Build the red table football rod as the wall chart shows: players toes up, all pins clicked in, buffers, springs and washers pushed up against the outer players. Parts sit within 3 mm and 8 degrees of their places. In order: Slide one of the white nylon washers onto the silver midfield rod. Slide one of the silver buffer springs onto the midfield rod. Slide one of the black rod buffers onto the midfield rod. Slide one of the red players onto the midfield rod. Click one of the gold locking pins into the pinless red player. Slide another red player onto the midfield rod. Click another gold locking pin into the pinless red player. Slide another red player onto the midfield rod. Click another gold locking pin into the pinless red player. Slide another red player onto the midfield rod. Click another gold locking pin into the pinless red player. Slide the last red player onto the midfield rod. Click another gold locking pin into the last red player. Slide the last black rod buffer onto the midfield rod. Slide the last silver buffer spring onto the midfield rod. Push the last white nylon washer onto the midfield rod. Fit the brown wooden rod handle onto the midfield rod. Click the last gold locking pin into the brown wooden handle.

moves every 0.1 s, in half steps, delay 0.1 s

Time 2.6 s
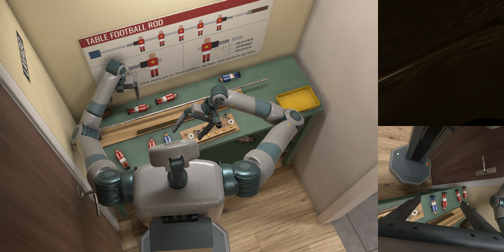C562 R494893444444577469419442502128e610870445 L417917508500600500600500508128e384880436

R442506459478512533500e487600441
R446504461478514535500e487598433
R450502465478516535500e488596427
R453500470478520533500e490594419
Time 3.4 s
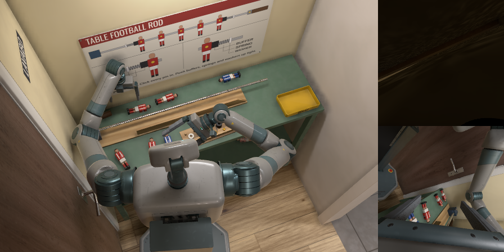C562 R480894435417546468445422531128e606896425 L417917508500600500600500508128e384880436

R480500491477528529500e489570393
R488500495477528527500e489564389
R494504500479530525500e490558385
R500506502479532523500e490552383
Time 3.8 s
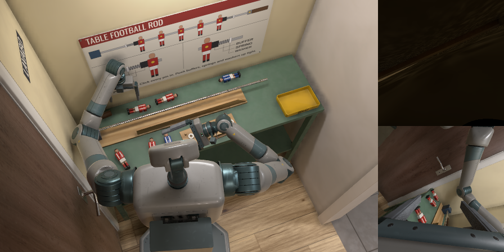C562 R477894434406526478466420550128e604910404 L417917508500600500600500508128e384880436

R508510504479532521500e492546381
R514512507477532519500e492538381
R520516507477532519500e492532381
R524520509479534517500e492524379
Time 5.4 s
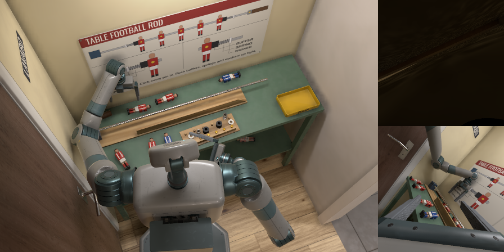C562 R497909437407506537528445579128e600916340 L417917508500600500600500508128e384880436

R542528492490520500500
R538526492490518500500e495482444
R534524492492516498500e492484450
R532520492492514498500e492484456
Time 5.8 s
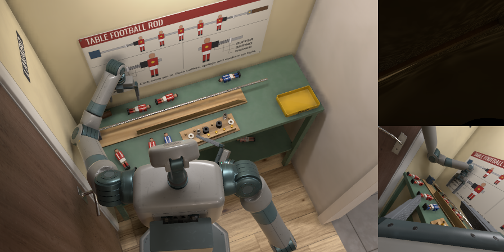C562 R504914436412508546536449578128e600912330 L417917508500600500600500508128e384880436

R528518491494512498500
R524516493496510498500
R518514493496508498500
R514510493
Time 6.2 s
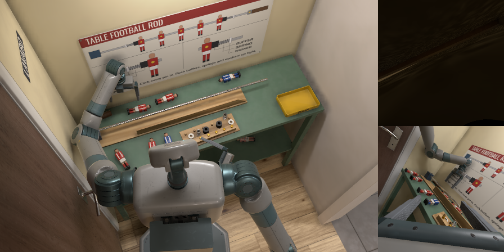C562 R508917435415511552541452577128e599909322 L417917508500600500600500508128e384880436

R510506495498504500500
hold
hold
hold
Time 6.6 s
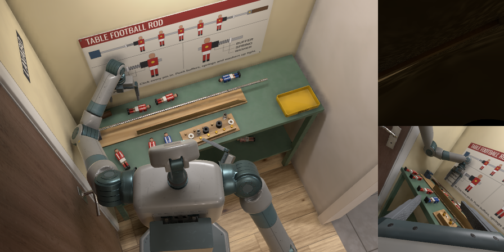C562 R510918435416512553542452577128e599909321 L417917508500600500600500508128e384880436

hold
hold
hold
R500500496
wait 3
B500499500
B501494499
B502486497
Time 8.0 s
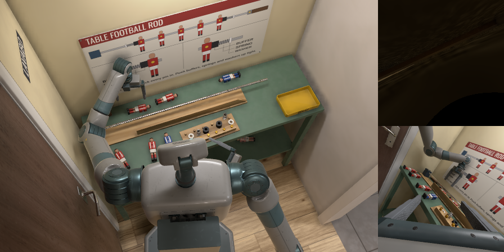C562 R519918436417512555543452576128e607908321 L427917511500600500600500507128e394880439

B506448491
B507443489
B507439488
B508435488
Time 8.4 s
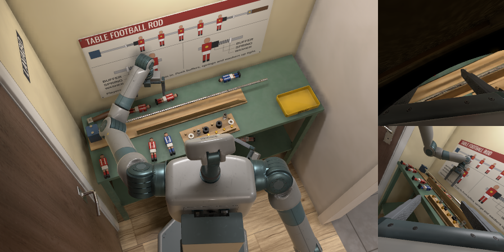C562 R547918440419512557546452575128e634908322 L457917518500600500600500503128e426880448

B508432488
B509430487
B509429486
B508429487
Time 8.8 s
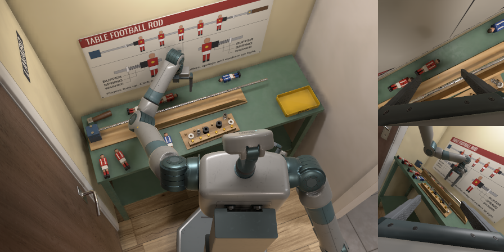C562 R576918444421512560548452574128e656908323 L489917524500600500600500500128e451880454

B508431487
B508433487
B508437488
B507441489
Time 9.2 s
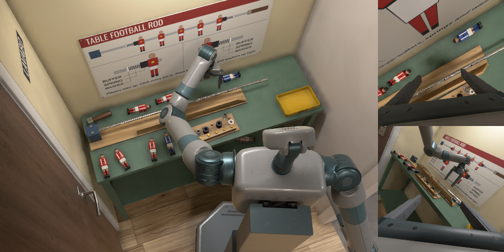C562 R609918446423512563551452572128e684908322 L526917529500600500600500496128e485880462

B507446490
B506452491
B506459492
B504466494
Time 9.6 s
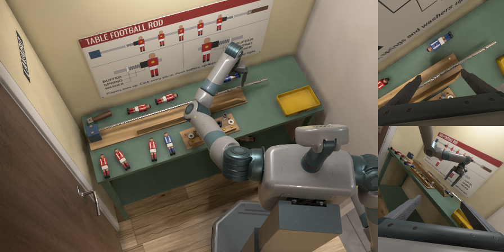C562 R636918447425512565553452570128e707908321 L555917533500600500600500493128e512880467

B503474495
B502482497
B502491498
hold
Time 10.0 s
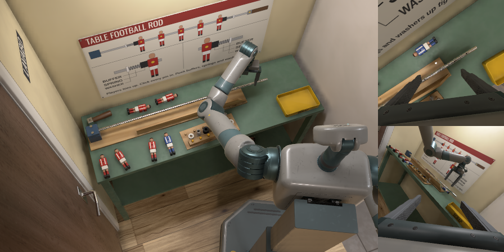C562 R649918447426512566554452569128e718908320 L569917534500600500600500492128e525880469

hold
hold
hold
hold
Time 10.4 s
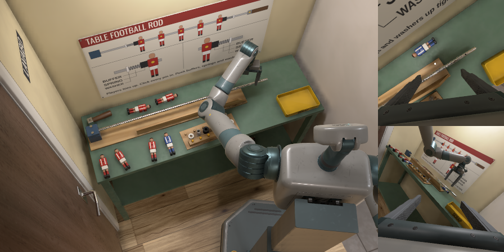C562 R649918447426512566554452569128e719908320 L569917535500600500600500491128e526880469

hold
hold
hold
hold
hold
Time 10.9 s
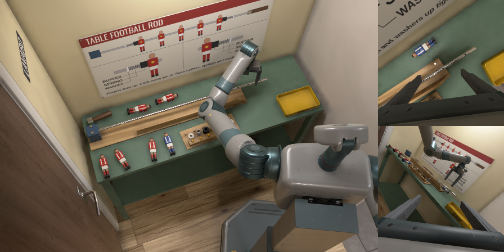C562 R650918447426512566554452569128e719908320 L570917535500600500600500491128e526880469

hold
hold
L500498496
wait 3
L497478490e480478505
L493462476496496498500e460460508
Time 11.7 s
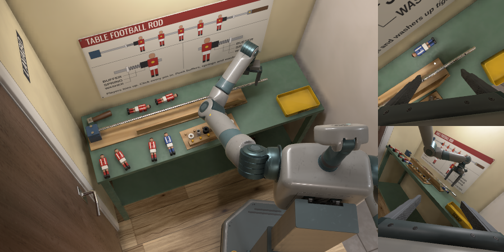C562 R650918447426512566554452569128e719908320 L570917534500600500600500491128e526880469

L481472439482486495500e434456497
L469504396466476490500e421472478
L461534366451466488500e412484462
L457550352441462487460e406484453
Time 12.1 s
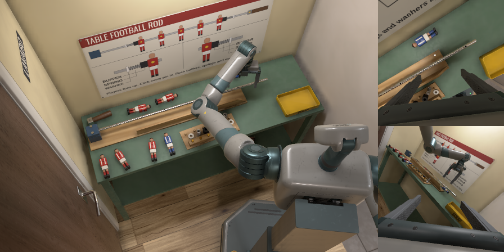C562 R650918447426512566554452569128e719908320 L567914524503599490600497499128e518875469

L458554348434458489460e406474453
L458556348434458491460e406464453
L461556358440462495460e416460458
L464556376448470497469e430462464
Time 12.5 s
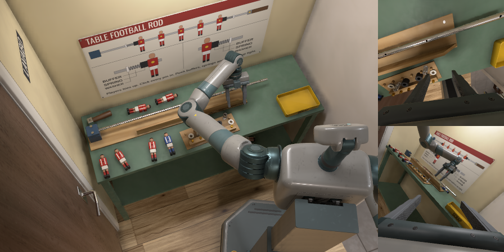C562 R650918447426512566554452569128e719908320 L560923501514590460597495523056e503871461

L472556411464480498500e453472476
L483556445e473488483
L491542472
hold
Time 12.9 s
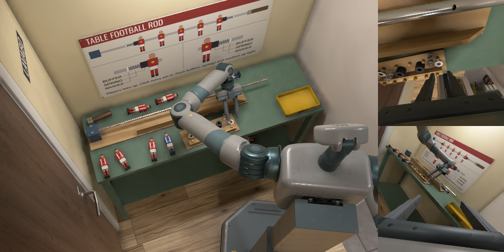C562 R649918447426512566554452569128e719908320 L556932487520581445594500534040e494866457

hold
hold
hold
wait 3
L500510502
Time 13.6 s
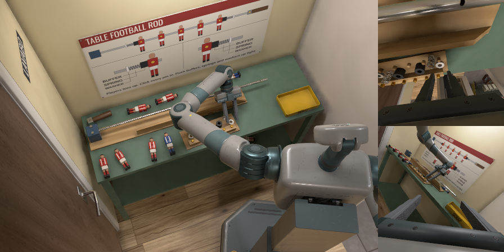C562 R649918447426512566554452569128e719908320 L556934486520581445594500534040e493867456

L500520504
L500530502
L500532500
L500532498
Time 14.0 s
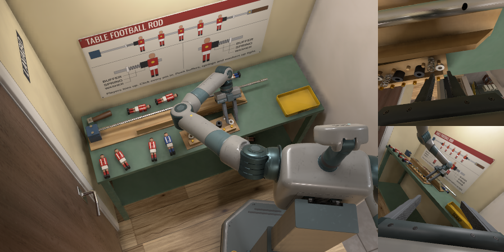C562 R649918447426512566554452569128e719908320 L556937487520581444594500534040e494868456

L500530498
L498522500
L498514500502500500460
hold
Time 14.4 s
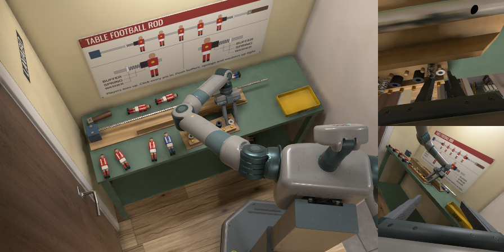C562 R649918447426512566554452569128e719908320 L556941487520581445594500534035e495870456

L500502498
hold
L500498498
L500480498
L502456500502502498500
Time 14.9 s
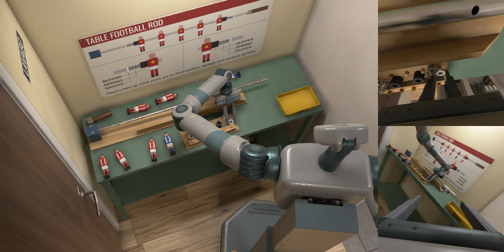C562 R649918447426512566554452569128e719908320 L556941487520581445594500534029e495870456

L512422509507506488500
L523402521515514477500
L544402542530526459500
L563418561543536446500
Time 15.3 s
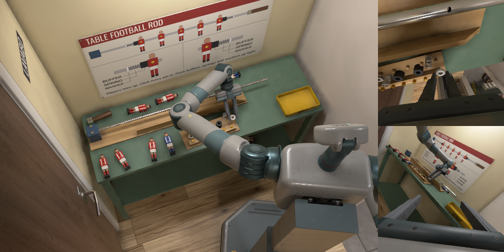C562 R649918447426512566554452569128e719908320 L558930489524582448595491529029e493866456

L578442580553542441500
L588462592559544441500
L593480597565546443500
L595490599569546447500e526524509
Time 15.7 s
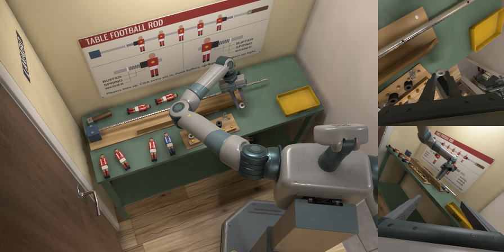C562 R649918447426512566554452569128e719908320 L570920502540584465590457500029e493865457

L595496601574544452500
L593500601576544456500
L593500601580542460500
L591498603584540464500
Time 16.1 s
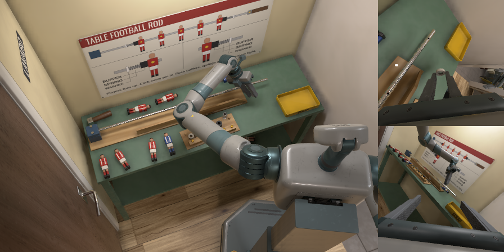C562 R649918447426512566554452569128e719909320 L585920518557581485571443458029e498869459

L591498601588538470500
L591498601589536474500
L591502601591534481500
L591508601591530485500
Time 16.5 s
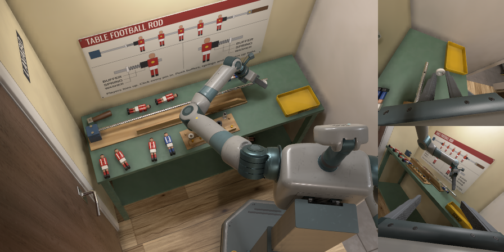C562 R649918447426512566554452569128e719909320 L600919535569572507548461421029e505876459

L585526594579524488500
L574546584562516493500
L551562557540508496500e560538505
L528564531
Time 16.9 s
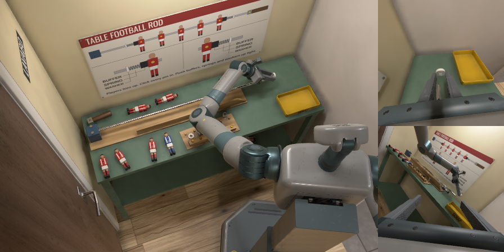C562 R650918447426512566554452569128e719909320 L614925551576560525534496406029e518886461

L511548511
hold
hold
hold
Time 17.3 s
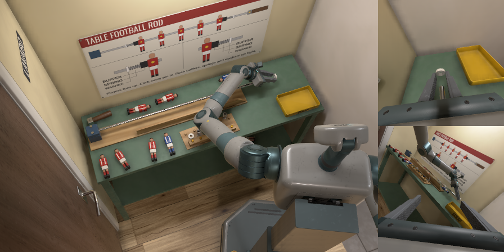C562 R649918447426512566554452569128e719908320 L615931552576558528534500406029e521888460

L500502498
hold
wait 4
L484500493
L467500486
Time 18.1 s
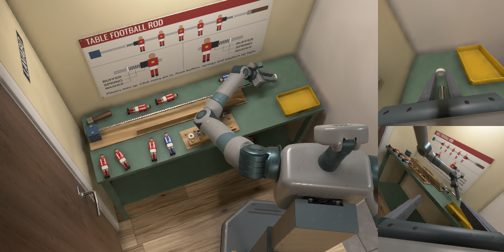C562 R650918447426512566554452569128e719908320 L615931552576559528534500406029e521888460

L455500484
L451500482
L457500484
L465500486
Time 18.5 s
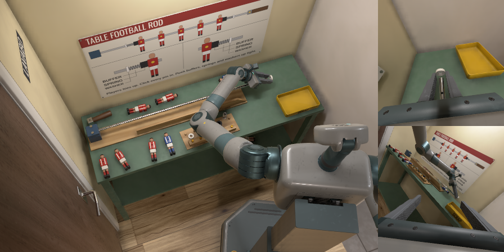C562 R649918447426512566554452569128e719908320 L608931550576559528534500406029e517888458

L465500484
L457498482
L437500475
L417500468
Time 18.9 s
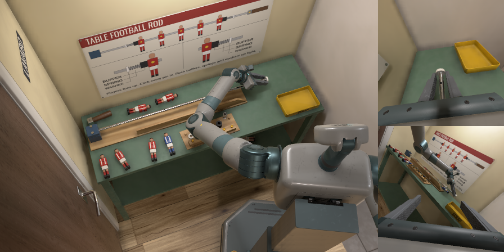C562 R650918447426512566554452569128e719908320 L602931548576559528534500406029e512888455

L406500463500502500500
L400498463
L412498466
L425500472
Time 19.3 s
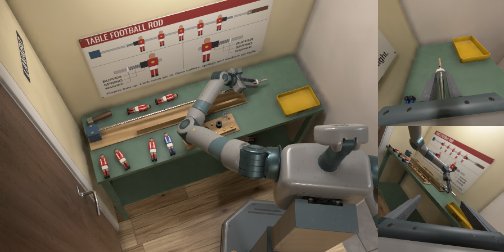C562 R649918447426512566554452569128e719908320 L587931543576559528534500406029e502887448

L453500482
hold
L492500494
hold
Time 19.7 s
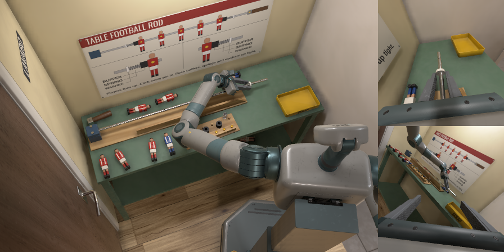C562 R649918447426512566554452569128e719908320 L580931540576559527534500406029e496886443

hold
hold
L500500498500500500511
hold
hold
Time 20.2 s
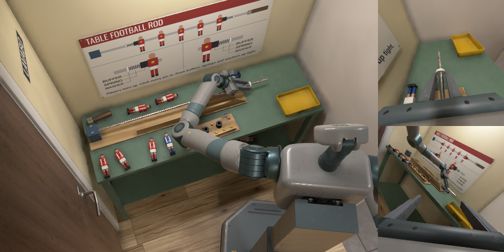C562 R649918447426512566554452569128e719908320 L580931540576559527534500406040e496886443

hold
L500484498500500502500
L496456494498500506500e478468507
L487440479493500522500
L468446452482500549500
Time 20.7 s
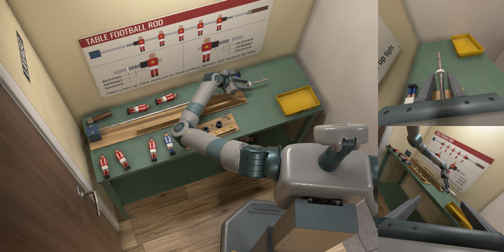C562 R649918447426512566554452569128e719908320 L579928539575560527534500406040e493882444

L449462429474500573500
L434482419470500589500
L424494414467498594489
L420498412465498596500
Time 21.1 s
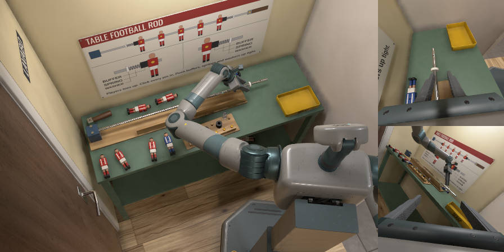C562 R649918447426512566554452569128e719908320 L574922530553583519533500406040e489871449

L418498410465498598500
L420498408463500600500e568450585
L422496408463500600500e576434592
L424494410463500600500e581416594
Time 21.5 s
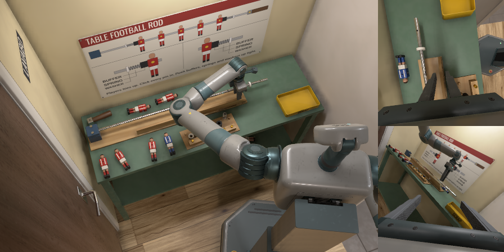C562 R649918447426512566554452569128e719909320 L560923514497600499534500406029e498859464

L424496410465500596500e590414591
L426506412467500590500e590426579
L438520427474500573500e581450560
L456538450484500547500e562470541
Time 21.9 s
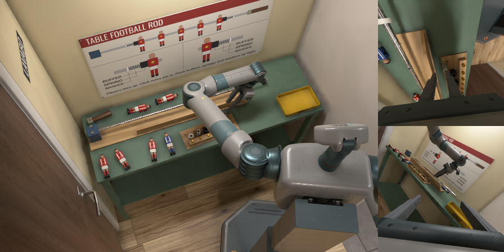C562 R650918447426512566554452569128e719908320 L550923502454587483534500406029e508849474

L475540471e539484524
L489530485e523494513
hold
hold
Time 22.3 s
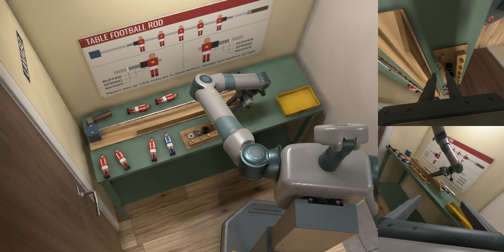C562 R650918447426512566554452569128e719908320 L544929496437574478534501406029e515846479

hold
hold
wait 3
L500510500e504498502
L500520502e510500504
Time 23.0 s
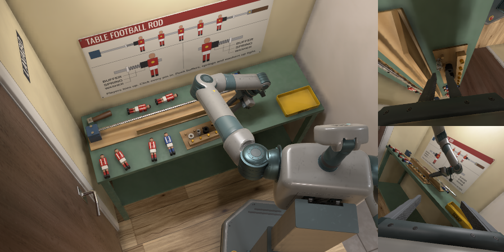C562 R650918447426512566554452569128e719908320 L544929496437574477534500406029e516846479

L500528502e514498507
L500532500e518498509
L500534500e518498509
L500532498500500500500e516498507
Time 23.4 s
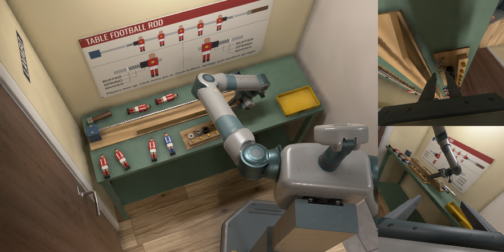C562 R650918447426512566554452569128e719908320 L544933496437574477534500406029e518845480

L500522498
L500512498500500500471
hold
hold
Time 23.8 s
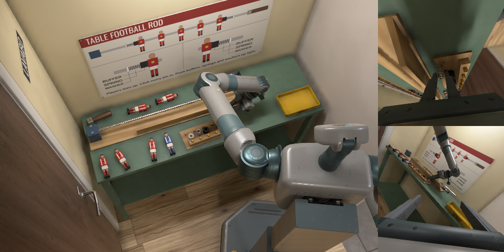C562 R650918447426512566554452569128e719908320 L544937496437574477534500406019e520845481

hold
L498498498
L500480498e500472506
L502454500502500496500e494446508
L515422511505500486500e478422503
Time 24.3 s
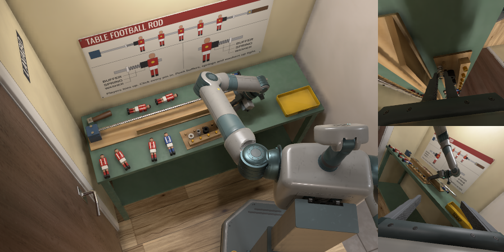C562 R649918447426512566554452569128e719908320 L544936496437574477534500406019e520844481

L533402524509500472500
L566408549516500451500
L600428575523500431500
L627460598530500417500
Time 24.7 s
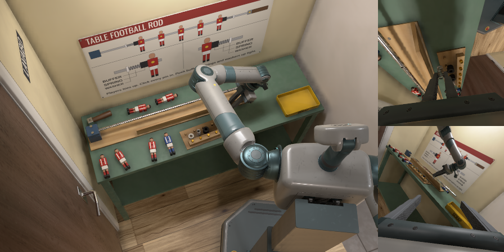C562 R650918447426512566554452569128e719908320 L551922501451585482534500406019e515832481

L643482611532500412500
L648498618535500408500
L652504620535500408500
L650504622535500406500
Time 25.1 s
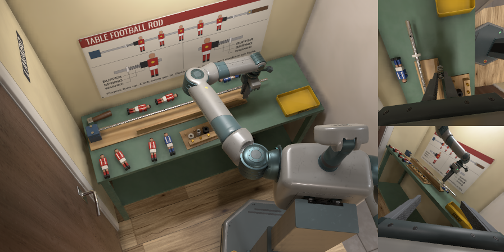C562 R650918447426512566554452569128e719908320 L573919518496600497534499406019e507832477

L652502622535500406500
L648502620537498406500
L642506617537498410500
L625524606532496425500
